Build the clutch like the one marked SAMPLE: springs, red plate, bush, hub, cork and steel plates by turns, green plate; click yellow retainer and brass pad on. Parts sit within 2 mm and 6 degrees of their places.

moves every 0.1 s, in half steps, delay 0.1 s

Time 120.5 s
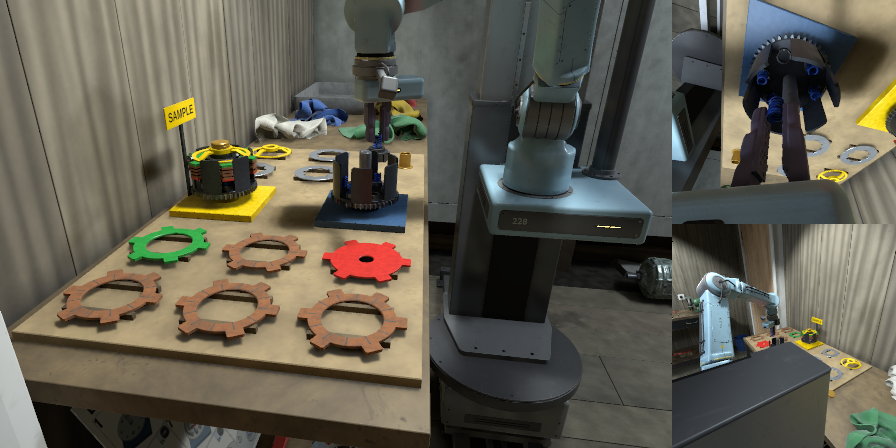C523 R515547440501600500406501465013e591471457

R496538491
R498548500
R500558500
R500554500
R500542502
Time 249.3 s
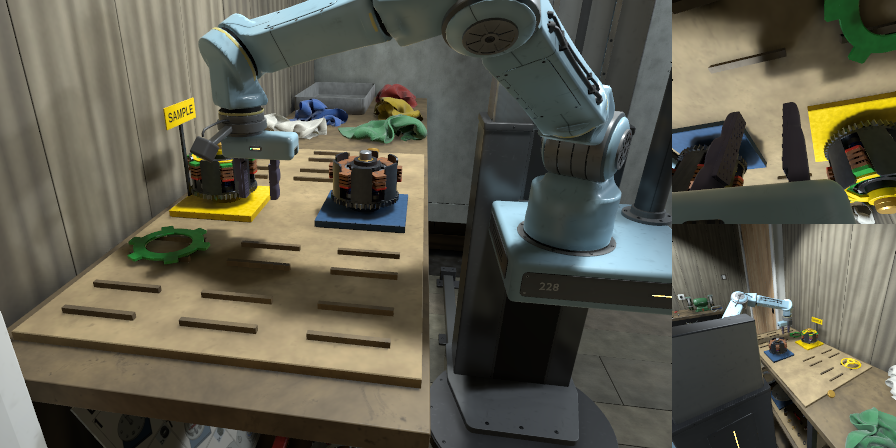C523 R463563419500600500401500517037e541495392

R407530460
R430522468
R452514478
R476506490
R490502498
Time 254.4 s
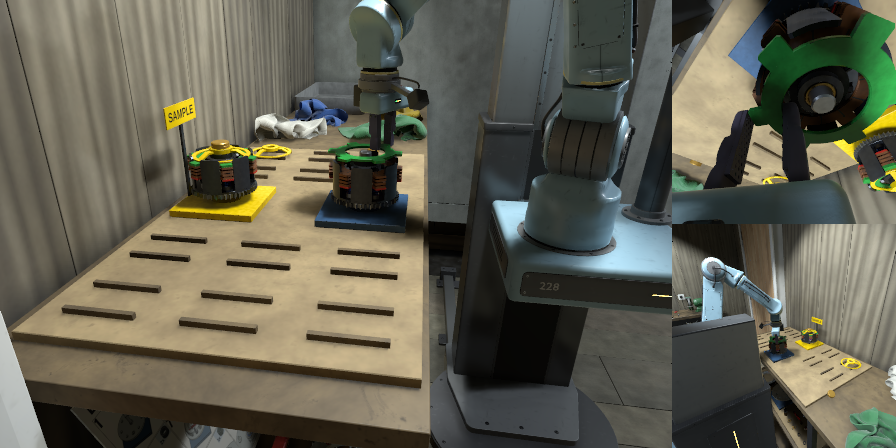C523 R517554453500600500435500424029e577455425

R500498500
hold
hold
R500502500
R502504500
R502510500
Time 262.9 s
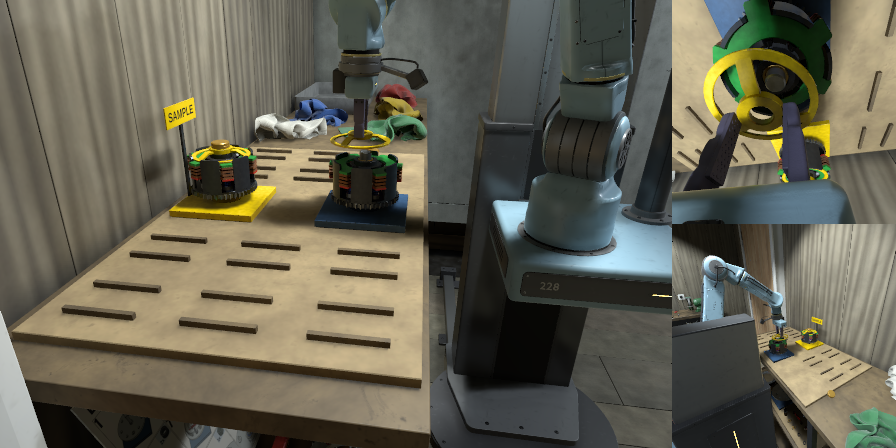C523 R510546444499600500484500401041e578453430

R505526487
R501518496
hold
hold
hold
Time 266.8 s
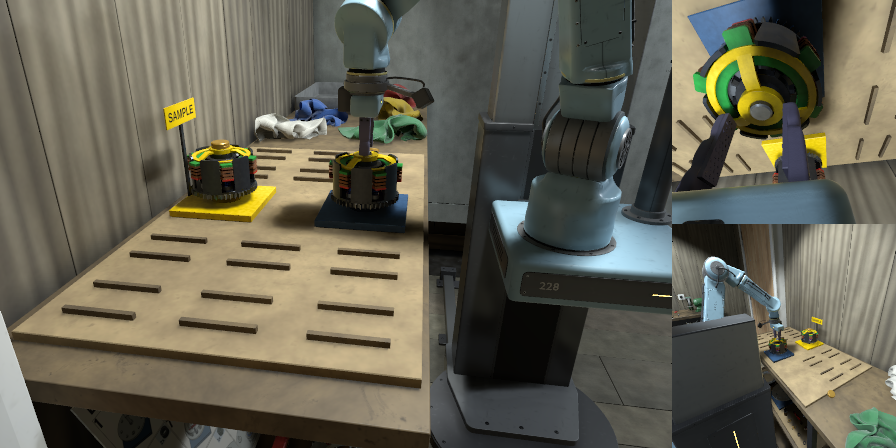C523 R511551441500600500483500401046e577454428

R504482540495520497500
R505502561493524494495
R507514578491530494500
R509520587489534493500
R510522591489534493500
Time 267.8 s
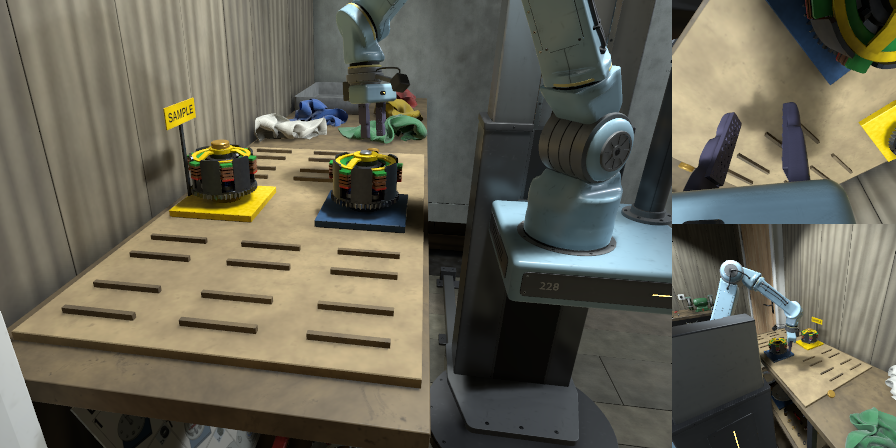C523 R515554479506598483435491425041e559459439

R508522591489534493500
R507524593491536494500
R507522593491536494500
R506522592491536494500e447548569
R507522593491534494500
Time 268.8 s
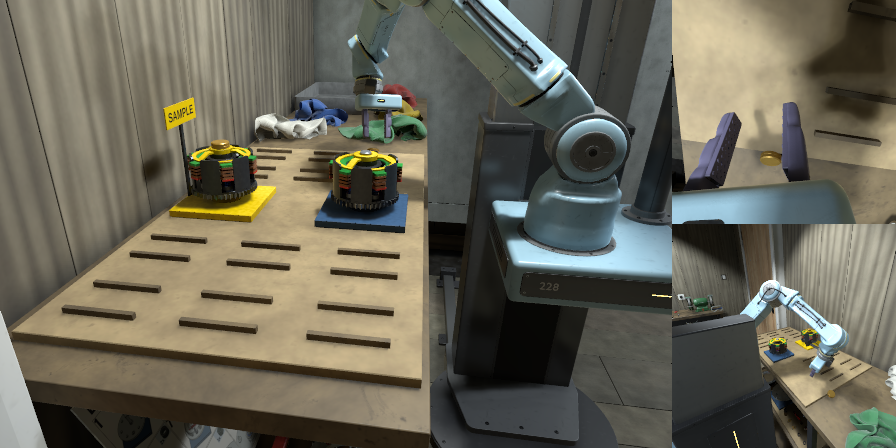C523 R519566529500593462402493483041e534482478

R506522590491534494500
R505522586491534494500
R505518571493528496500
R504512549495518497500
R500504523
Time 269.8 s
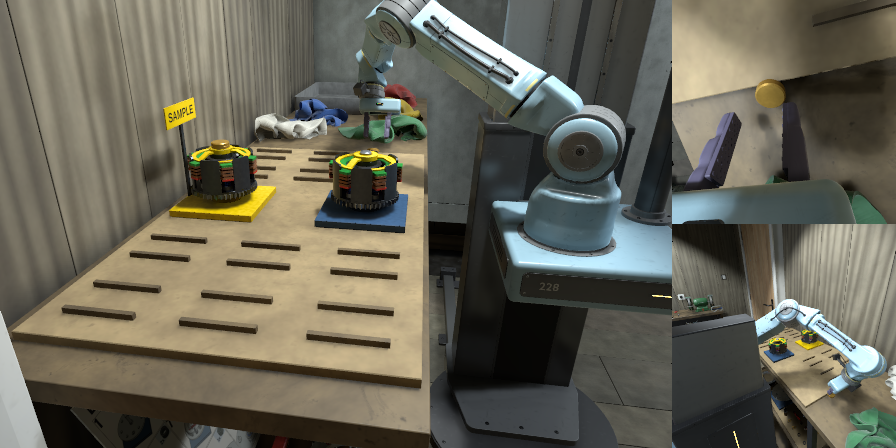C523 R520573555492589455402500518041e534500502

R492540483504500499500
R497532487
R500520492
hold
hold
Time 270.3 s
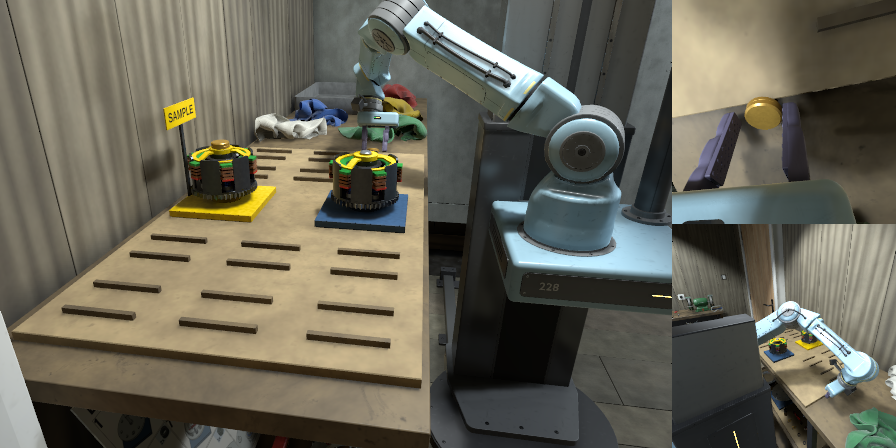C523 R519581552493590457402500517041e530503500

R500500500500500500460
hold
hold
hold
hold
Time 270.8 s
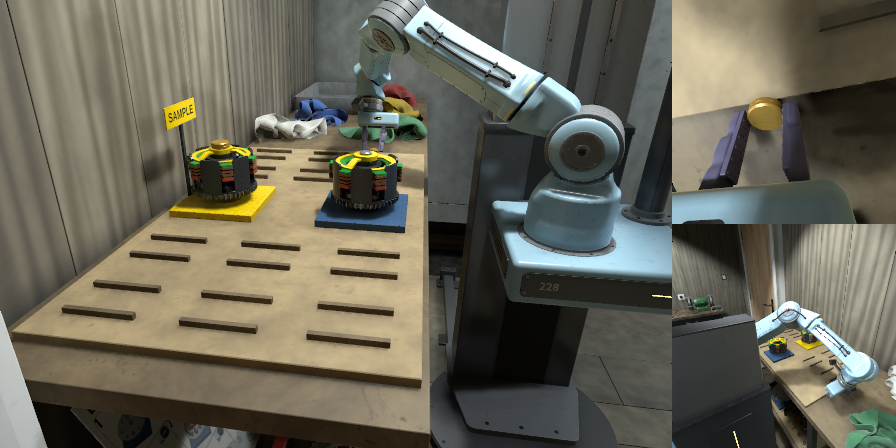C523 R519581552493590457402500517031e530503500

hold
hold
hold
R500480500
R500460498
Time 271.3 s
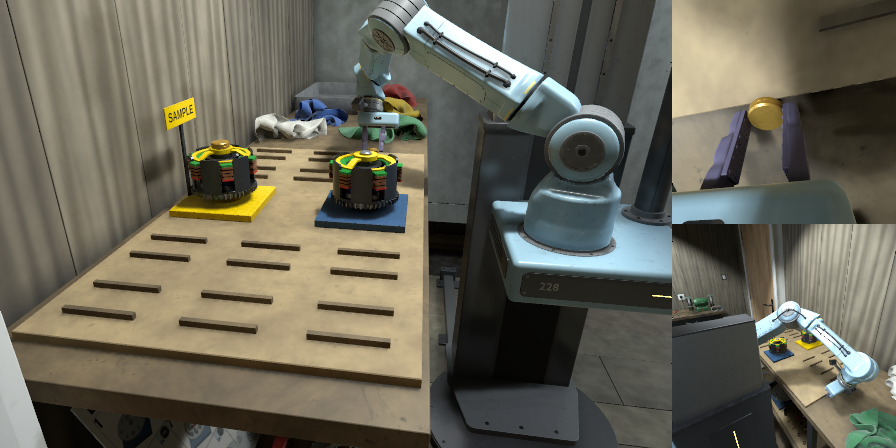C523 R519581552493590457401500517030e530503500

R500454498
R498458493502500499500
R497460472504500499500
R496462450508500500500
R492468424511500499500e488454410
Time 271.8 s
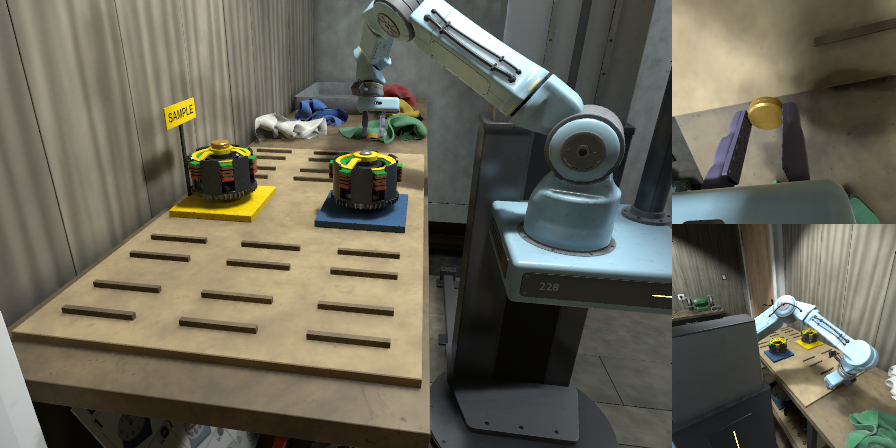C523 R519570550493591459402500517030e533495495

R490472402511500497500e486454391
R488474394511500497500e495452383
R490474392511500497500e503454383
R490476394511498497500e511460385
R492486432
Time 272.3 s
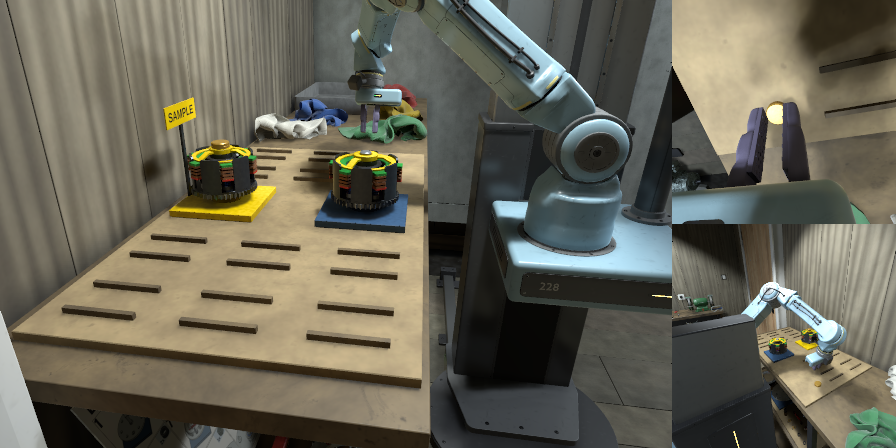C523 R516563524494595469402500518009e531482466

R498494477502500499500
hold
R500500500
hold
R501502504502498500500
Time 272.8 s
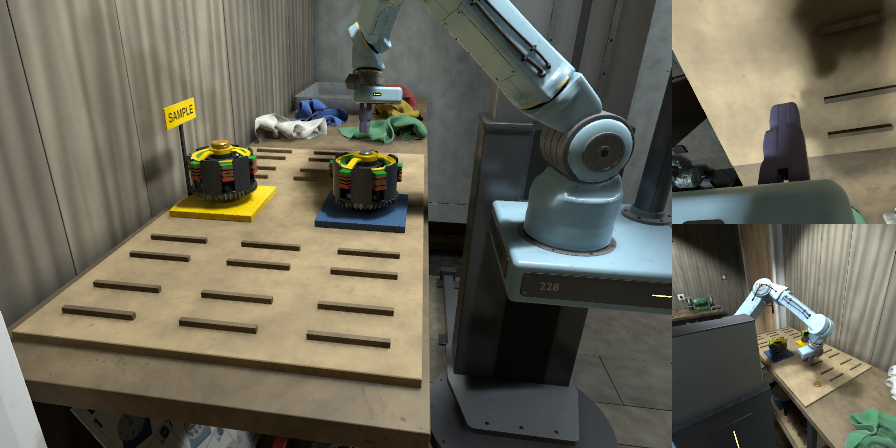C523 R516560515496596472401500517000e532479456

R505510522513490499500
R508520541521480499500
R508526551527476499500
R509526554529476499540
R509524548527476499540
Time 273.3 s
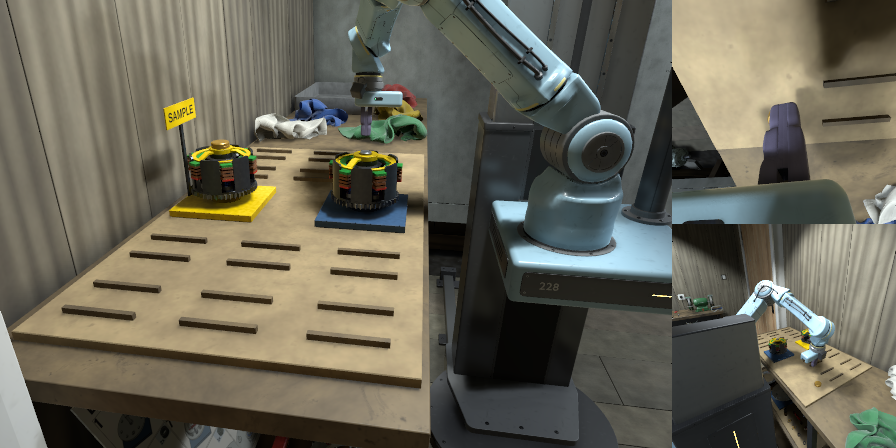C523 R517564523499599485400499505000e530481457

R507520539521480499540
R503512521513490499537
R502504507
hold
hold
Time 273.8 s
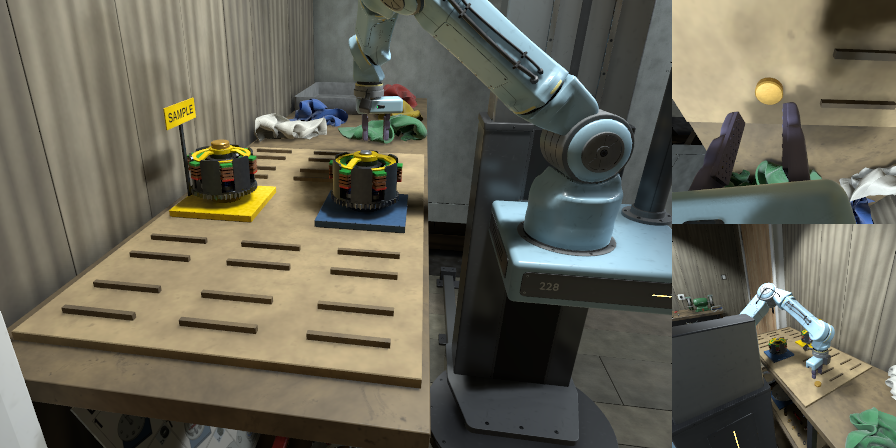C523 R518568531500600500400500491042e528484457

R498500500
hold
R500500500
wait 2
R500526506
R499550510
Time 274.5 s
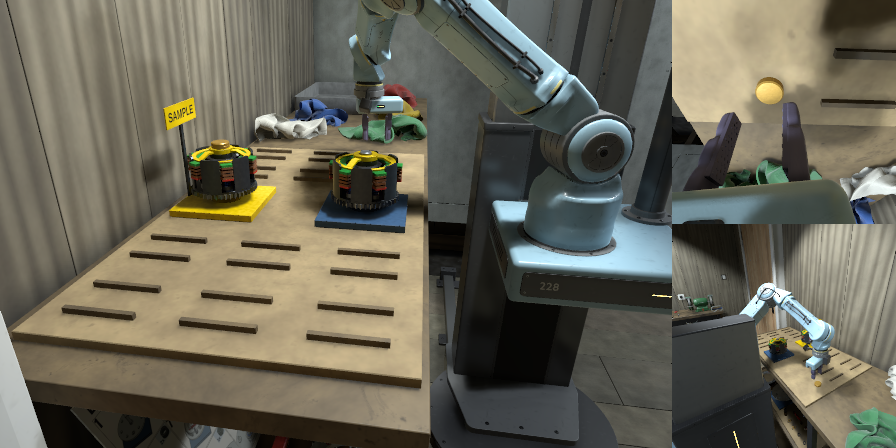C523 R518568531500600500400500491041e528484457

R499556510e477534519
R501544504500500502500e481528512
R500526500
R502508500
hold
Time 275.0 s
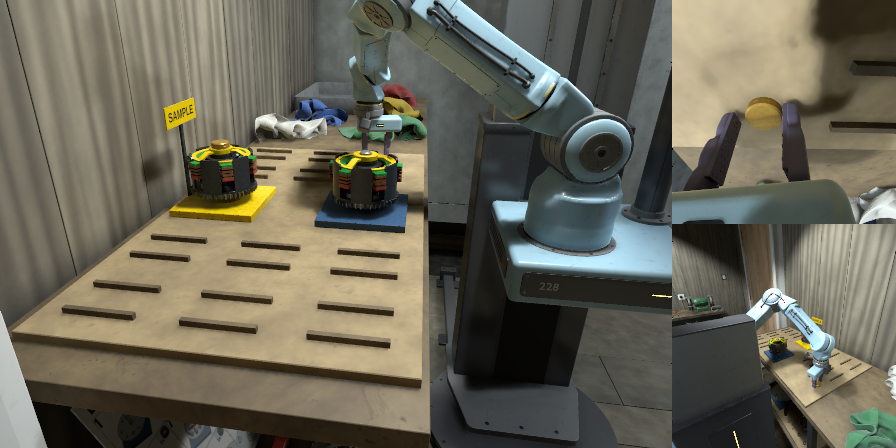C523 R518580533500600500400500491041e523491461

hold
R500500500500500500460
hold
hold
hold
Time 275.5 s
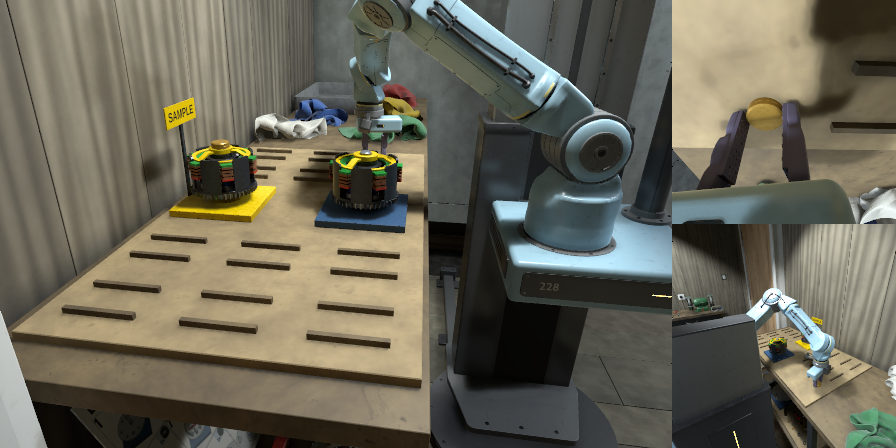C523 R519580533500600500400500491031e523491461

hold
hold
hold
hold
R500486500
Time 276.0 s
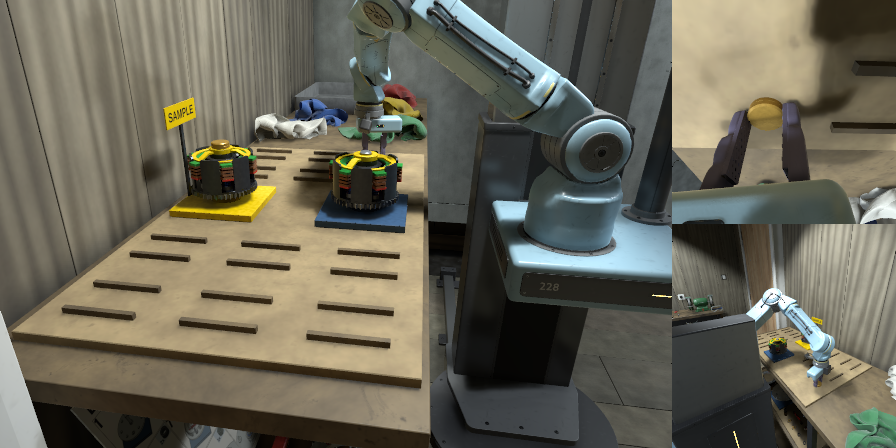C523 R519580533500600500400500491031e523491461

R500470498
R499458489
R496454476
R493456447
R491462421
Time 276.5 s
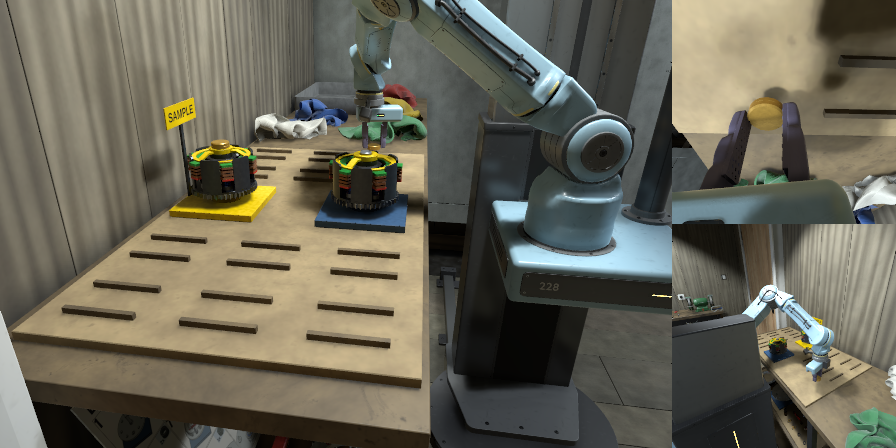C523 R518572530500600500400500491031e526486457

R489468404
R489468398e532474405
R488468394e537478404
R486468391e544478406
R488468394e549480411
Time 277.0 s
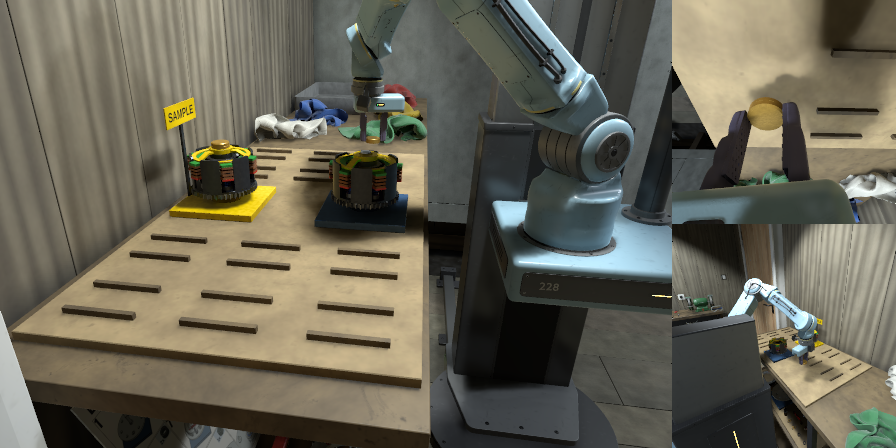C523 R515562505500600500400500491030e535477434

R487468396e553484414
R487470396e554490419
R487468396e557494422
R488468394e558496426
R487468396e557500430
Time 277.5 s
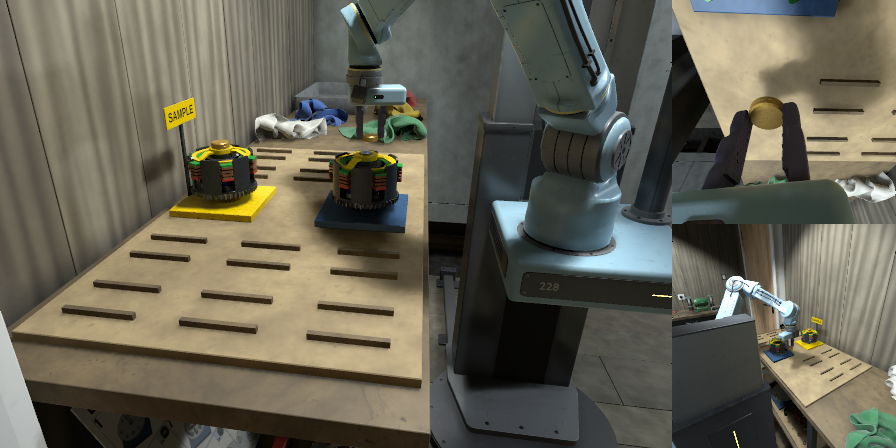C523 R512553477500600500400500492030e550474410

R487468396e555504436
R488472402e551508445
R489486421e537510458
R493502445e520512470
R497516470e503514480
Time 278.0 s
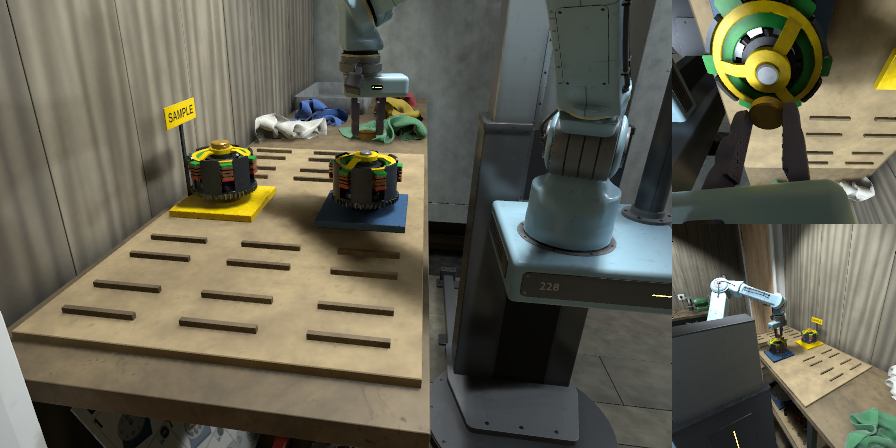C523 R509546450500600501400500491030e564475393

R499524487
R499518498498500500500
R500506500
hold
hold
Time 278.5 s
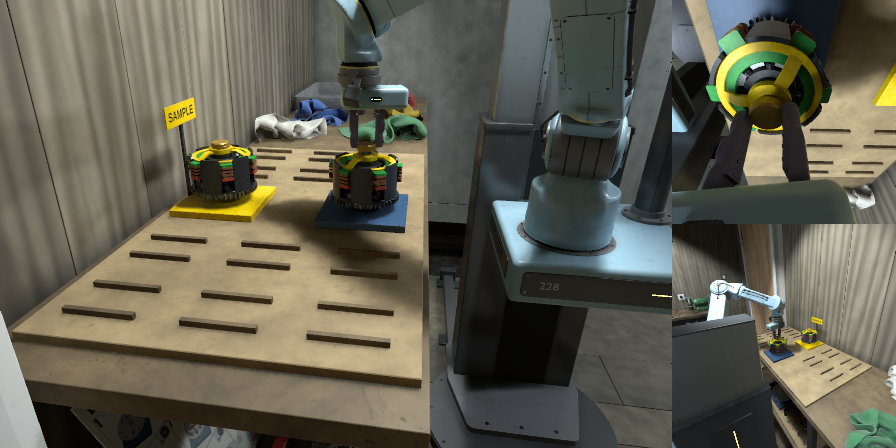C523 R508550446500600500400500491030e564477390

R498502500500500502500
R498504500
R500506500
R500508500
R500510500
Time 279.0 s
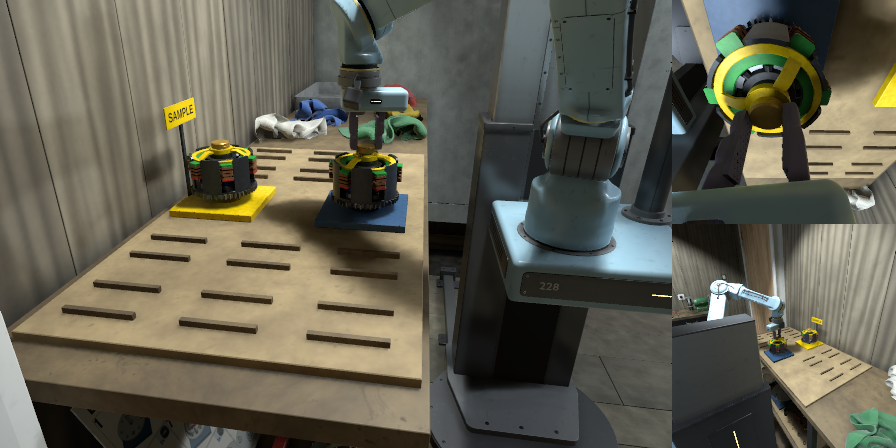C523 R508551446499600499400499491030e563478390

R500510500
R500512500
R500516500
R500520500
R500524500
R500524500
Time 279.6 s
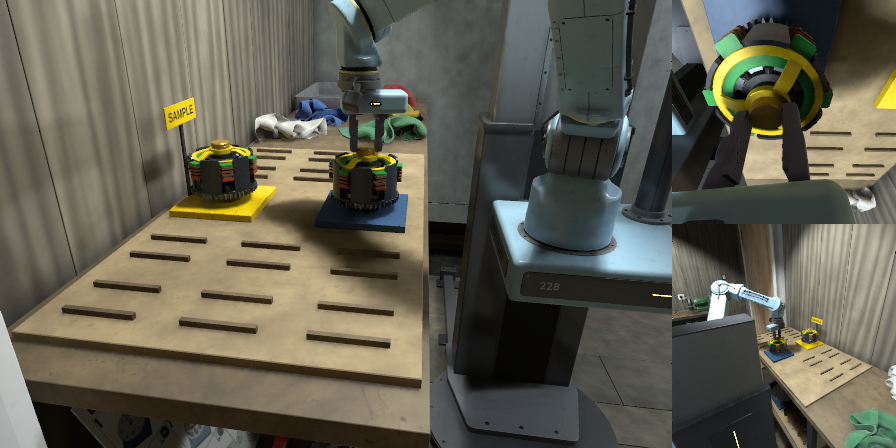C523 R508552446500600499400500492030e563478390

hold
hold
R500516500
R500508500
R500504500
R500500500
R500498500
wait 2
R500500500500500500500
hold
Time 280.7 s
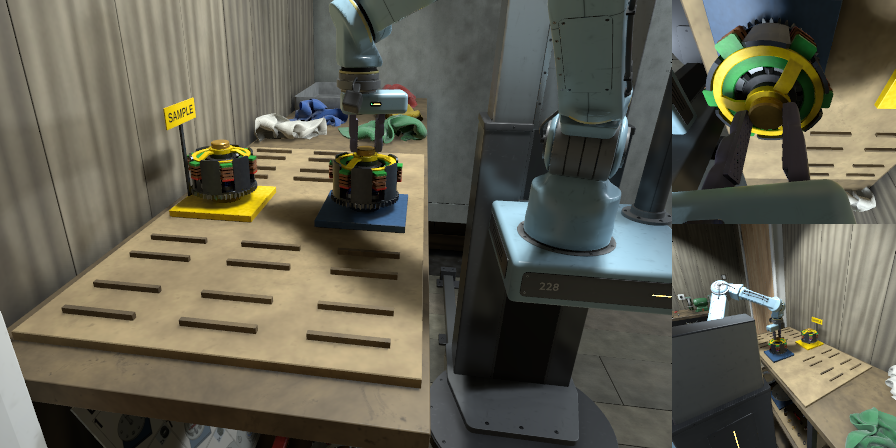C523 R508552446500600500400500492030e563478390

hold
hold
R500500500500500500510
R500500500500500500506
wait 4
R500484500500500502500
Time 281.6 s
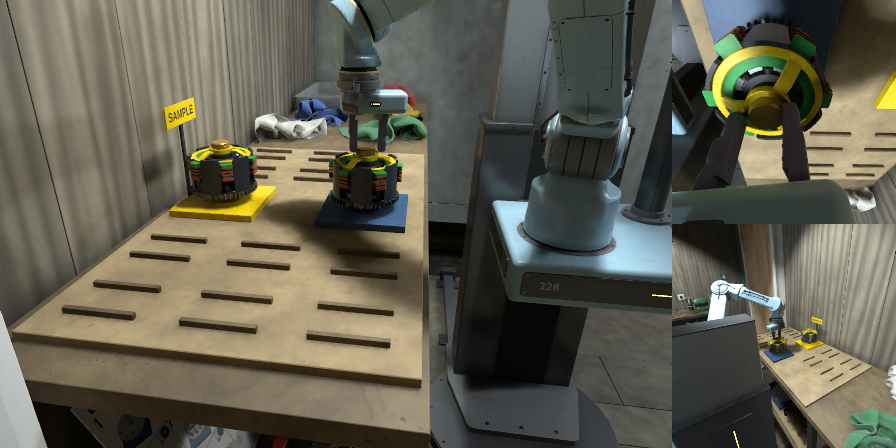C523 R508552446500600499400500492036e563478390

R500466500
R504452499
R511448499
R534436494
R556428491500500500524
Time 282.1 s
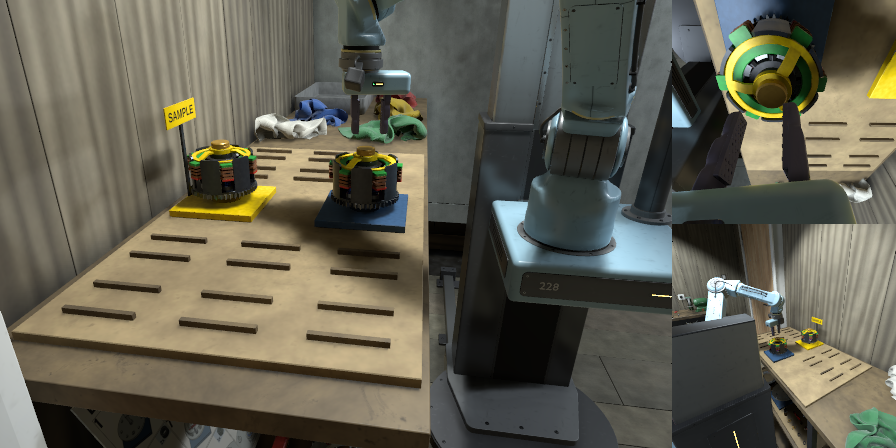C523 R509543446499600499400499492036e568473392

R556440491e569474503
R541460494e548486500
R520482495e525494500
Re506498501
R500500500
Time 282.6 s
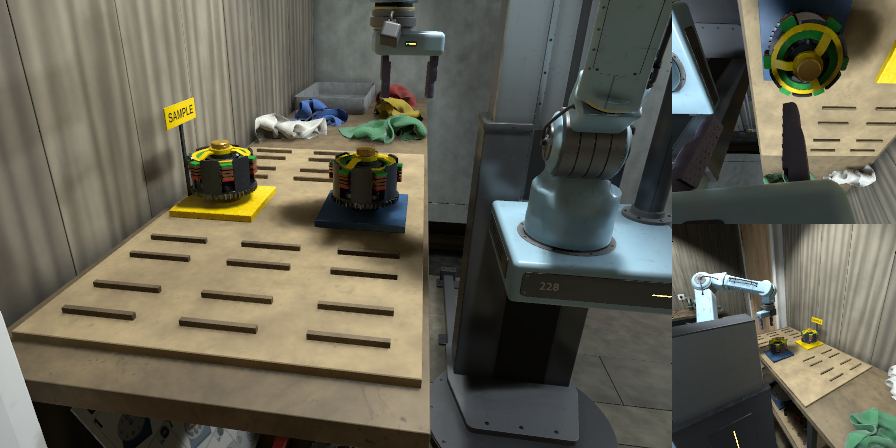C523 R521529444499600499400499491060e583467393

hold
hold
hold
hold
hold
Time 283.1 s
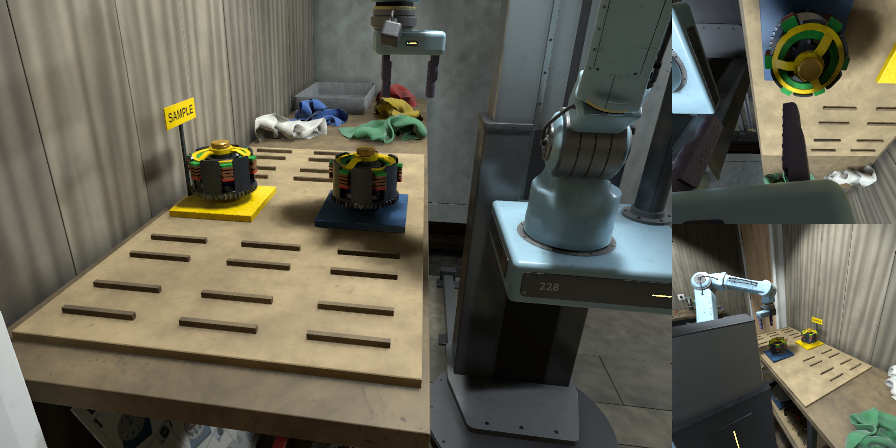C523 R521529444499600499400499492060e584467393

hold
hold
hold
hold
hold
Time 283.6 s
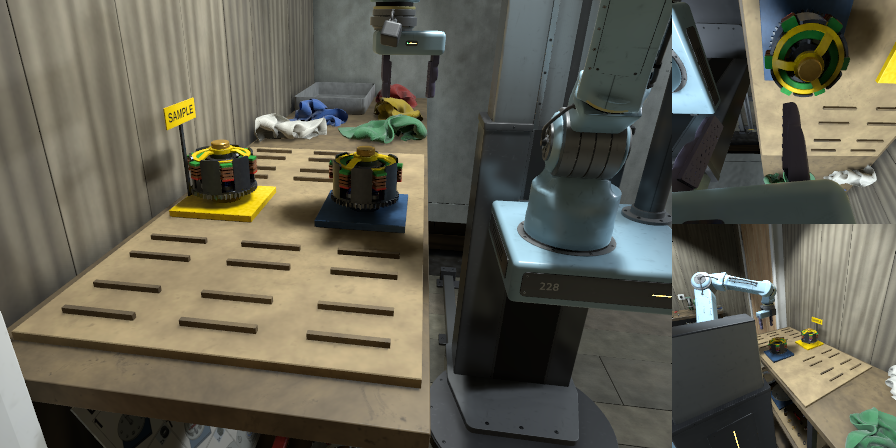C523 R521529444499600499400499492060e584467393

done
